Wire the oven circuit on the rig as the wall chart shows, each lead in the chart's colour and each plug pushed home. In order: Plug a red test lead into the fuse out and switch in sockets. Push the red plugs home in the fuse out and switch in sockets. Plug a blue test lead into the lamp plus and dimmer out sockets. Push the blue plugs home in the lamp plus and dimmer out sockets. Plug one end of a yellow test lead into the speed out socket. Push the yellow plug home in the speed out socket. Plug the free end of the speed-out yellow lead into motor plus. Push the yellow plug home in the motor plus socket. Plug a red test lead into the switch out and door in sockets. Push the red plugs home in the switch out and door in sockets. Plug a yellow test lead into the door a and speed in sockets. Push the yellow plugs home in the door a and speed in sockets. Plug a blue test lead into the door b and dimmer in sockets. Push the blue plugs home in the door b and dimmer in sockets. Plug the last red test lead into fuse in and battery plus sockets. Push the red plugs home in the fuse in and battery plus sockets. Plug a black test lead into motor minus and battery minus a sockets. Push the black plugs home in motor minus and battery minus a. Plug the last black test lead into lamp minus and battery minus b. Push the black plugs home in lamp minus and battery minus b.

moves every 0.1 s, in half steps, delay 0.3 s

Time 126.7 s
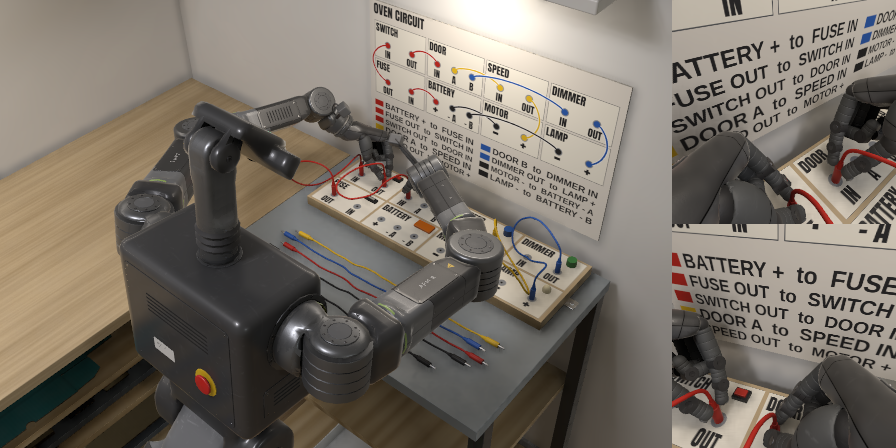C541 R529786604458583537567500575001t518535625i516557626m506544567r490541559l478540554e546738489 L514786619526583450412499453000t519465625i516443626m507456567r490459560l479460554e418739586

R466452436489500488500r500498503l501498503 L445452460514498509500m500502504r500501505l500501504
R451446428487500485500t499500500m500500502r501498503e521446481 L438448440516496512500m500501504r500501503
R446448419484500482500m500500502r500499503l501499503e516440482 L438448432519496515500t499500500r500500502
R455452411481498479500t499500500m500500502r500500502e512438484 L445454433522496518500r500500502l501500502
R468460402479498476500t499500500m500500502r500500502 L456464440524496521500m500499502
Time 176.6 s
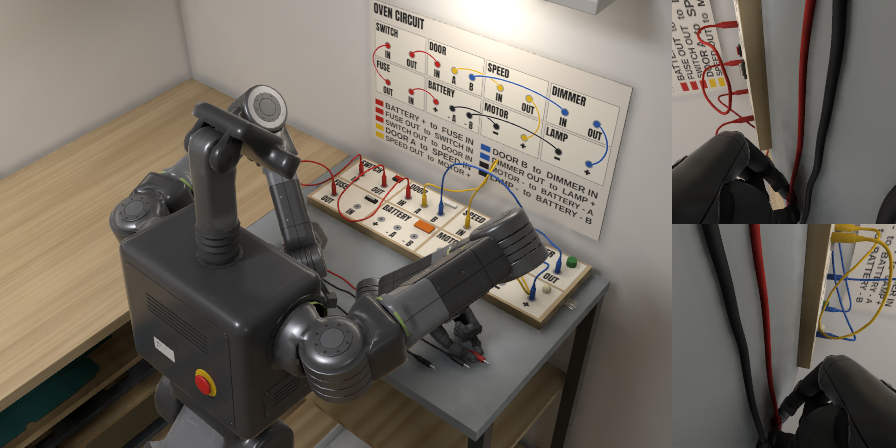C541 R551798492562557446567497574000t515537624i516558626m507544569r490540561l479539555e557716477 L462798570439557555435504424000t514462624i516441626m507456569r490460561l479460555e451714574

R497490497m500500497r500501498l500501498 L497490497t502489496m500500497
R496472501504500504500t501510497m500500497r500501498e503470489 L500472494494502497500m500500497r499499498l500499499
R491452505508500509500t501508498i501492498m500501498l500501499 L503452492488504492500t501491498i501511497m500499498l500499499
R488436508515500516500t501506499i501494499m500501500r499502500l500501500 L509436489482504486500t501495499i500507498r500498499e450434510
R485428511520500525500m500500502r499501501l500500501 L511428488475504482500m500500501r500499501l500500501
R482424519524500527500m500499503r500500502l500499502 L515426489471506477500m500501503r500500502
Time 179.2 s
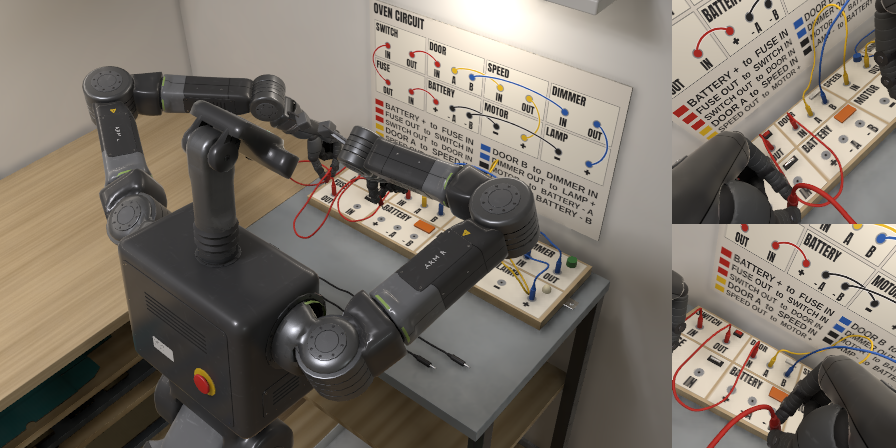C541 R509754561483597515567500574000t514537625i516557626m507545564r490542557l478541552e554702476 L484761588508597478416494446000t514464625i516443626m507456567r490458559l479460554e381707581

R511552554519500521500e504560510 L530536530481504482500e528536513
R519574545515500514500e502568509 L528550528485502486500
R522586534511500509500e500570506 L527558527489502491500i500508498
R517586522507500507500e497564506 L520562519493502495500t502492497i501509497
R512576513 L515556514496502496500t501490497i501510497m500499499r500500499l500499499
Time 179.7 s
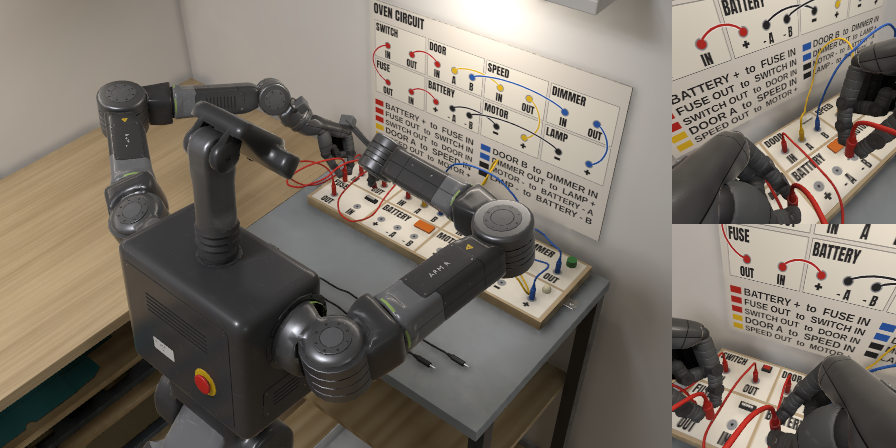C541 R508761580462586533567501574000t514537625i516557626m507545563r490543556l478542551e555716479 L492766595523586455413498451000t515463624i516442626m507456566r490458559l479460553e385716584

R507554505504500502500i502489496 L507542505i502512496m500499498r500499498
R503532500t502508498i501493498 L501528501t501492498i501509497l500499498
R502514496t502506498i501495498m500500501r500500501l501500501 L500512497t501494498i501507498l500500499
Rm500499502r500499502l501499502 Lm500501501r500501501l500501501
R500500497m500499503r500499502 Lm500501502
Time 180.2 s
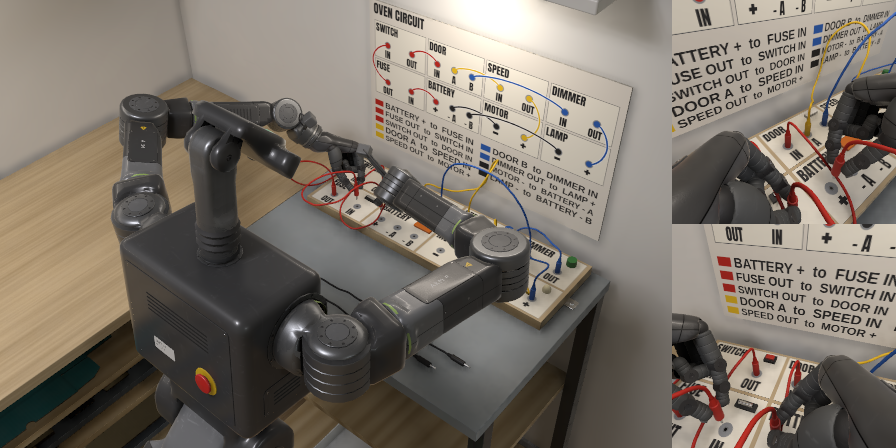C541 R512780586457582538567500575000t514537625i516557626m507545563r490543556l478542551e555731480 L497781600527582449412500453000t514463624i516443626m507455565r490458558l479459553e391725586

Rt501506498r500499502 Lr500501502
hold
hold
hold
R502496496
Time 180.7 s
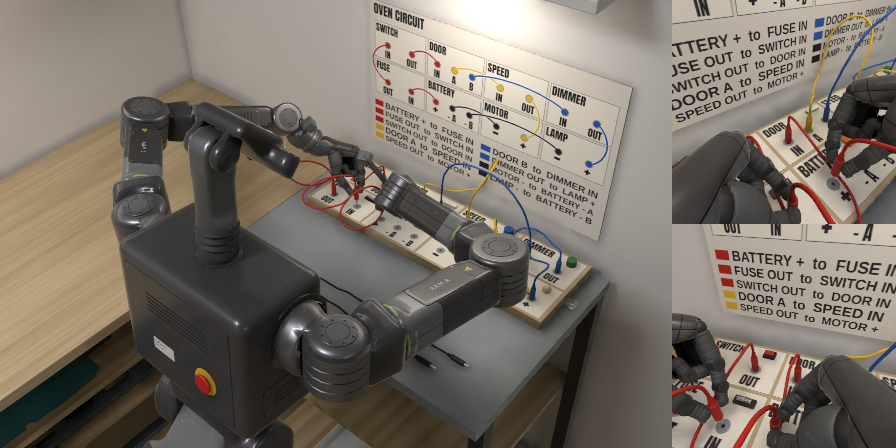C541 R512782586457582539567500575000t515537624i516558626m507544566r490542558l479541553e555733480 L497783600527582449412500453000t514464624i516443626m507456566r490458558l478459553e392726586

L502496496
hold
hold
hold
hold
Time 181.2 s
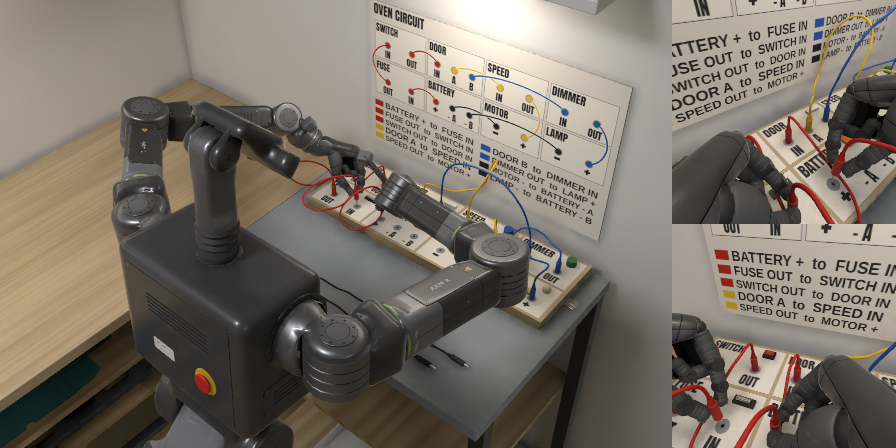C541 R512782586457582539567500575000t515537624i516558625m507544566r490542559l479541553e555733480 L497783600527582449412500453000t514464624i516443626m507456566r490458559l478460553e392726586

hold
hold
R500502497497500500500t501507498i501493498l500500501 L500500497501500501500t501492498i501508497l501500501
R500506497494500503500t501508498 L500502497l501500500
R500510497494500503500r500500499 L502504496501500501500r499500499
